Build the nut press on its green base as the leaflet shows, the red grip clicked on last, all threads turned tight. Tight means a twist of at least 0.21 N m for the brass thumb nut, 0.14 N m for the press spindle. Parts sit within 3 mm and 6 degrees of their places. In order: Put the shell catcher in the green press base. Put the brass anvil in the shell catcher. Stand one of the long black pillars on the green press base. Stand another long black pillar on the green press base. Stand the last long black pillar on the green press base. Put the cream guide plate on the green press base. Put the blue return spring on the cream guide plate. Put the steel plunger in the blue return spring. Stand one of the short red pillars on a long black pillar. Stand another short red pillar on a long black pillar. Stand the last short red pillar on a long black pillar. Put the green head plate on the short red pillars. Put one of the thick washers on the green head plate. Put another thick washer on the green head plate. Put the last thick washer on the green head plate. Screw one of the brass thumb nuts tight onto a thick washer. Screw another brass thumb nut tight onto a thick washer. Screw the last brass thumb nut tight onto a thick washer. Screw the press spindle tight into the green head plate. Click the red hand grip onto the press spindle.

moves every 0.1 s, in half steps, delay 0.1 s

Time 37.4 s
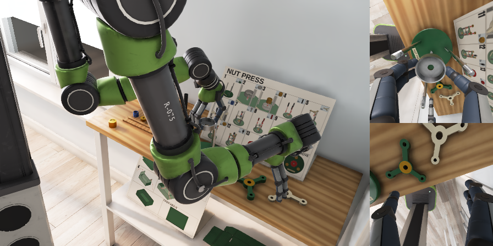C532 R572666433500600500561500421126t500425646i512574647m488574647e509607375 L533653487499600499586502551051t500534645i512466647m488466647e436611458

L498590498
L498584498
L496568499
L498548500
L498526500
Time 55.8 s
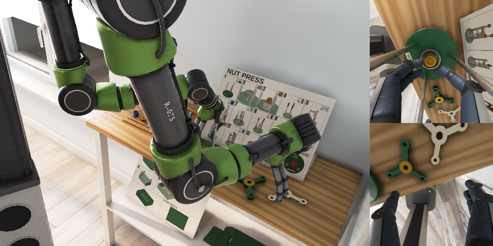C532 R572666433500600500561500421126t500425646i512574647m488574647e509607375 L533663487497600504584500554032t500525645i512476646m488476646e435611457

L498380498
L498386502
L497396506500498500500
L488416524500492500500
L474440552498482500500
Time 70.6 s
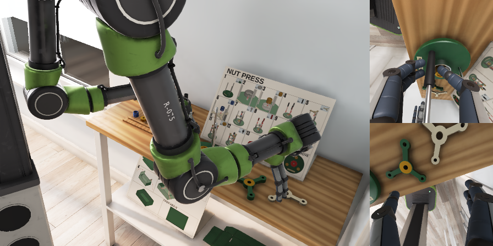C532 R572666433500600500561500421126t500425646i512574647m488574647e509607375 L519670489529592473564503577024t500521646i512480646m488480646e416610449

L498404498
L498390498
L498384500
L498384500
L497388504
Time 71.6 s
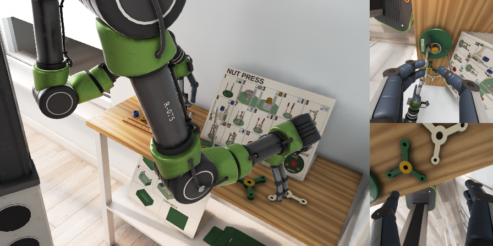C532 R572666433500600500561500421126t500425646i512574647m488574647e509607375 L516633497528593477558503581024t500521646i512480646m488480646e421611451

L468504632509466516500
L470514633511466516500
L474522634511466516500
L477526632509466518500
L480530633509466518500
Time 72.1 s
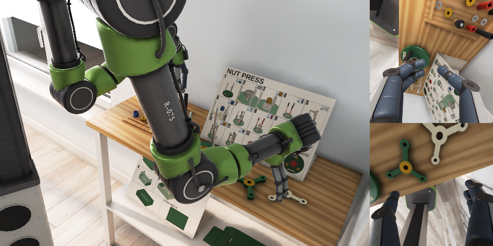C532 R572666433500600500561500421126t500425646i512574647m488574647e509607375 L510635524521597488537503593024t500521646i512480646m488480646e432611458

L482532633507464518500
L484536633507466516500
L485540631507466516500
L485544629507466518500
L487548628505466517500
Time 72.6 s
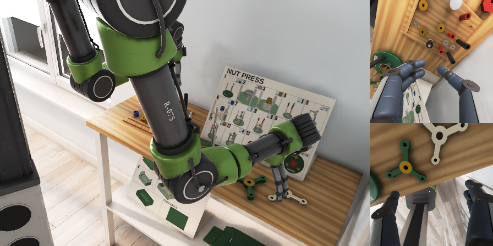C532 R572666433500600500561500421126t500425646i512574647m488574647e509607375 L507643552511599496513502599024t500521646i512480646m488480646e443609472

L488554624505468517500
L491562606504472513500
L491566584504478511500
L495560552503486507500
L498548524
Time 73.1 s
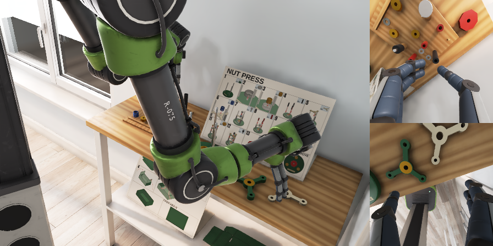C532 R572666434500600500561500421126t500425646i512574647m488574647e509607375 L504656576500600499491501600024t500521646i512480646m488480646e454602489

L499528506
hold
L498502498
hold
hold
hold
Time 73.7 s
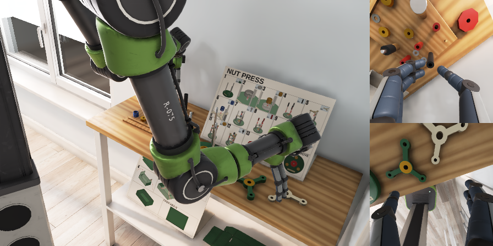C532 R572666433500600500561500421126t500425646i512574647m488574647e509607375 L504660577500600500490500600024t500521646i512480646m488480646e454601490

L500516498
L500536498
L500556498
L498562498
L498558498
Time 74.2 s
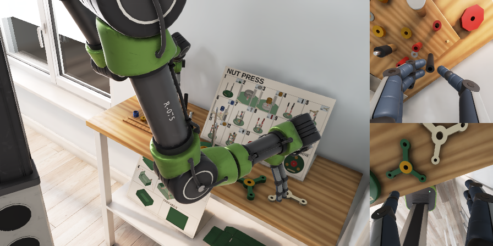C532 R572666433500600500561500421126t500425646i512574647m488574647e509607375 L504666577500600500490500600024t500521646i512480646m488480646e454601491

L498544498
L498526498
hold
hold
hold
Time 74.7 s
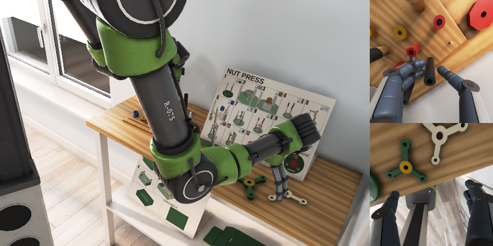C532 R572666433500600500561500421126t500425646i512574647m488574647e509607375 L504674577500600500490500600024t500521646i512480646m488480646e455600492

Lt500496500i500504500m500504500
Lt500495500m500505500
Lt500495500i500504500
Lt500495500i500504500m500505500
Lt500495500i500504500m500505500
Lt500495500i500504500m500505500
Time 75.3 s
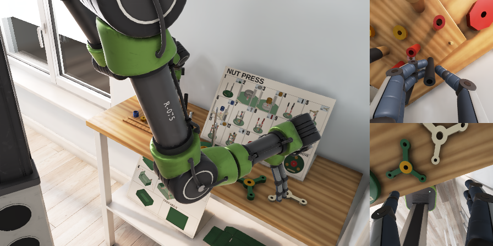C532 R572666433500600500561500421126t500425646i512574647m488574647e509607375 L504674577500600500490500600011t500514646i512485646m488486647e455600492

Lt500500499i500504500m500500499
Lt500501499i500502500m500499499
Lt500492497i500504498m500506498
Lt500486495i500507497m500511497
L500496498t500486495i500507497
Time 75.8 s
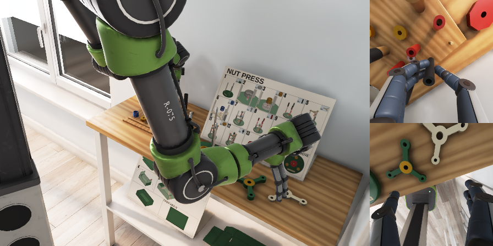C532 R572666433500600500561500421126t500425646i512574647m488574647e509607375 L504674577500600500490500600008t500512645i512488646m488487646e455600492

L500480498i500508497m500510496
L501460496t500490496
L502436488500502500500m500511496
L506418477500504500500
L516408454500512500500
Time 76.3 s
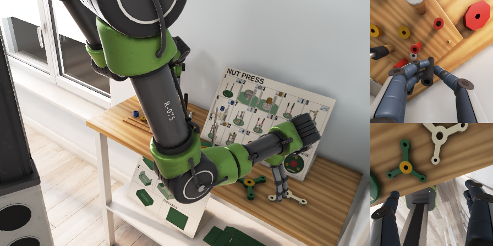C532 R572666433500600500561500421126t500425646i512574647m488574647e509607375 L505667577500600500491500600006t500511645i512488646m488487646e455601491

L527404430500518502500t500489495i500509496
L537408409500522502500t500487495i500510496m500513495
L540414399500524502500t500486493i500511495m500514494
L543420394498526502500t500485493i500512495
L546426392498528500500m500514494
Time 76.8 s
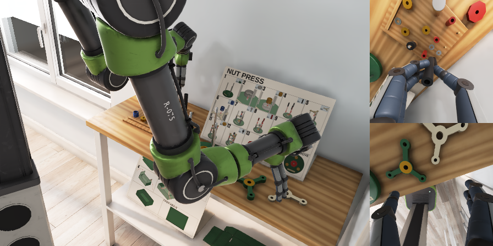C532 R572666433500600500561500421126t500425646i512574647m488574647e509607375 L512647559499600500506500600005t500510645i512488646m488488647e452605480

L548428391498528500500
L548432389498528500500
L550432389500528500500
L550434389500528500500
L552436389498528500500
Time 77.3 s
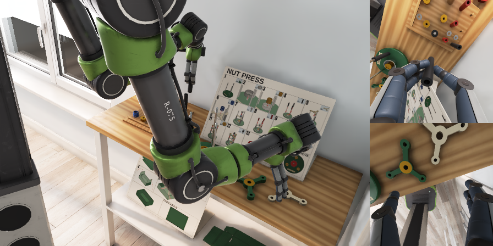C532 R572666433500600500561500421126t500425646i512574647m488574647e509607375 L522633537499600501526499597005t500510645i512488646m488488646e452607472

L552438389498528500500
L553440387498528500500m500515493
L555442388498528500500
L555446386498528500500
L554452390498528500500
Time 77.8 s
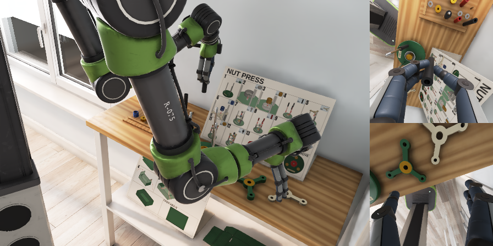C532 R572666433500600500561500421126t500425646i512574647m488574647e509607375 L533622516499600501543500590005t500510645i512488646m488488646e455607468

L548472401498526498500
L539492420498520498500t500491496i500508497m500511495
L524514447498514500500
L511524472
L502520488i500507497
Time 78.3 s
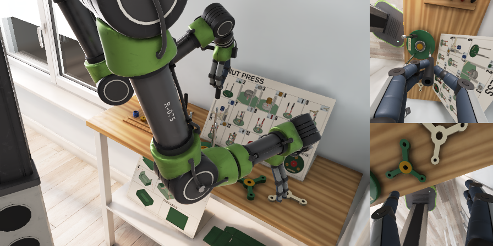C532 R572666433500600500561500421126t500425646i512574647m488574647e509607375 L542619499500600500556500583006t500511645i512488646m488488646e459606464

hold
L498502500
L498500500
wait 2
L498512502498500500500
L499524504494500501500
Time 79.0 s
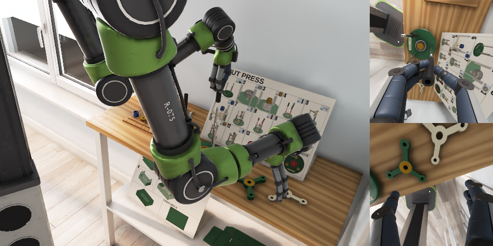C532 R572666433500600500561500421126t500425646i512574647m488574647e509607375 L542621498500600500557501582006t500511645i512488646m488488646e459606464

L499532504493500503500
L499530504493500503500
L498526502
L498520500
hold
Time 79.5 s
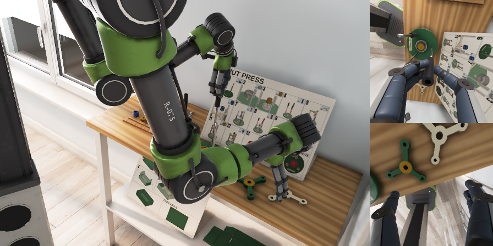C532 R572666433500600500561500421126t500425646i512574647m488574647e509607375 L542627499498600496557505582006t500511645i512488646m488488646e457606464

hold
hold
L498500500
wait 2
L498520500
L496544499
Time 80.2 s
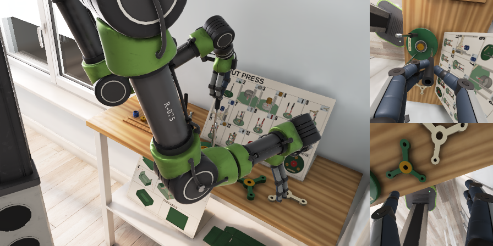C532 R572666433500600500561500421126t500425646i512574647m488574647e509607375 L542628499498600496557505582006t500511645i512488646m488488646e457607464

L496568499
L498578500498500498500
L498576500495500491500
L496568499489498484500
L494554501486498477500t500491497m500512495
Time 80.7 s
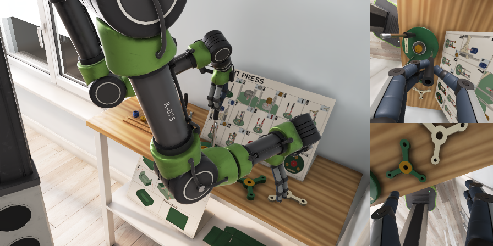C532 R572666433500600500561500421126t500425646i512574647m488574647e509607375 L542641499499600495557505582006t500511645i512488646m488488646e453608463

L494544501482498474500
L494536501483500473500
L494534501483500473500
L494536501483498473500
L496540501483498473500
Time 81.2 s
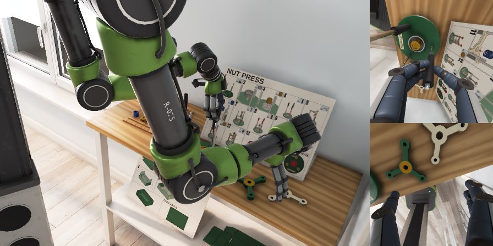C532 R572666433500600500561500421126t500425646i512574647m488574647e509607375 L542651499516597483557505582006t500512645i512489645m488488646e444610462

L496554501486498477500
L498566502491500484500
L498578500494500491500
L498578500
L498566500
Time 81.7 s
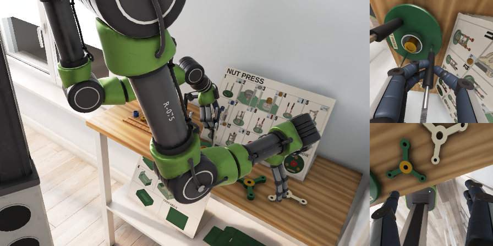C532 R572666433500600500561500421126t500425646i512574647m488574647e509607375 L542662499529592475557505582007t500512645i512488645m488488647e438611460

L498548498
L498528498
hold
hold
Lt500490496i500508498m500514493
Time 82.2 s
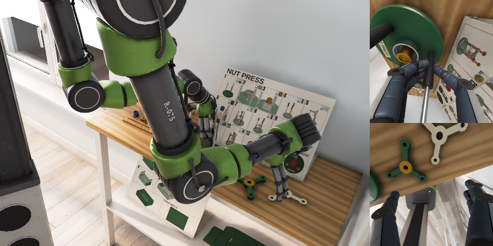C532 R572666433500600500561500421126t500425646i512574647m488574647e509607375 L542672499530592474557505582007t500512645i512487645m488488647e438611460

Lt500488495i500509497m500515492
Lt500486494i500511497m500516492
L498500500500500500500t500493497i500505498m500508496
Lt500501500i500501500m500500501
Lt500502500i500498500m500498500
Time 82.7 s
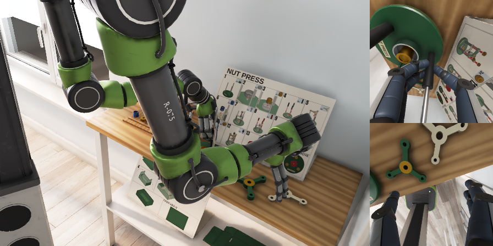C532 R572666433500600500561500421126t500425646i512574647m488574647e509607375 L542672499530592474557505582007t500511645i512487646m488488646e438611460

Lt500503500i500497500m500497500
Lt500504500i500496500m500496499
Lt500508500i500493500m500494499
Lm500495500
Lt500504500i500497500
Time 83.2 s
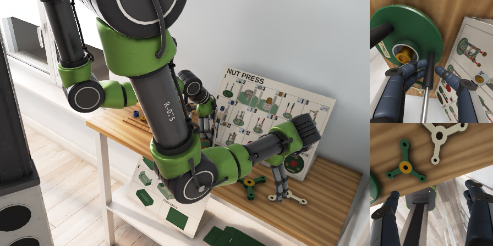C532 R572666433500600500561500421126t500425646i512574647m488574647e509607375 L542672499530592474557505582016t500517645i512483646m488483646e438611460

Li500499501
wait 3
L500488500
L498470500
L498442498
L498418498
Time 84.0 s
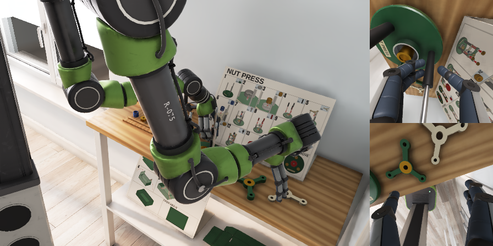C532 R572666433500600500561500421126t500425646i512574647m488574647e509607375 L542671499530592474557505582024t500521645i512480647m488480647e438611460

L498400498
L498390500
L498386500
L500386500
L497394506500498502500
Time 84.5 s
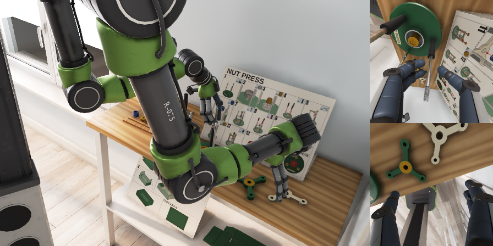C532 R572666433500600500561500421126t500425646i512574647m488574647e509607375 L542649499530592474557504582024t500521645i512480647m488480647e439611461

L491408519502494502500
L480432543505488507500
L469460574508478512500
L462486599509470516500
L455506614511466518500
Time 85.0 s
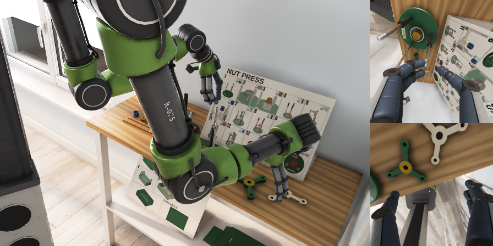C532 R572666433500600500561500421126t500425646i512574647m488574647e509607375 L539634505529593478552504585024t500521645i512480647m488480647e442610463

L454518620511464518500
L454526622511464518500
L456532622509464518500
L456534622509464520500
L458538621509464520500
